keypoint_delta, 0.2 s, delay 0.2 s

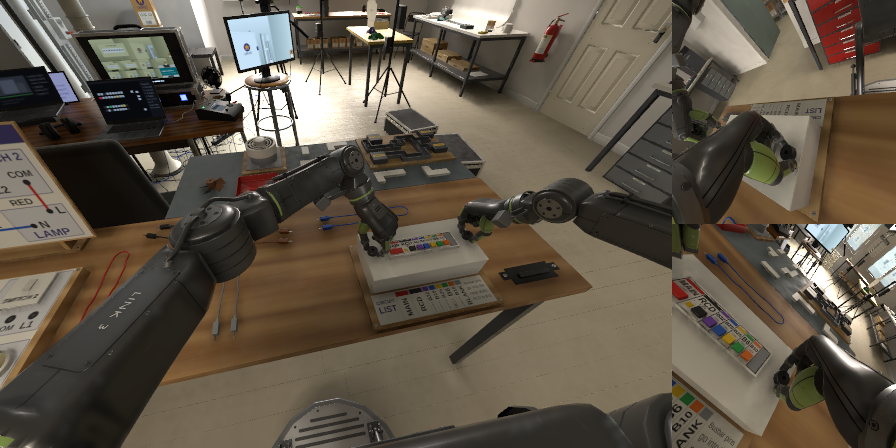R 343 475 412, 0 100 0, -38 0 93, 8, tips 13 31 124, 15 64 125, 7 45 63, -10 43 56, -22 41 51. L 91 475 363, -1 100 1, -79 -1 61, 9, tips 17 -31 124, 15 -65 125, 7 -44 62, -10 -43 56, -22 -42 51. Camera 569, 0 73 69, 100 0 0

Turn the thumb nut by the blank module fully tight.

R499500502492499507506499494t513544474i510456474m500499500r500500499l501499500 L501499500490501508512501491t499512499i500488500m500501505r500501503l500501504
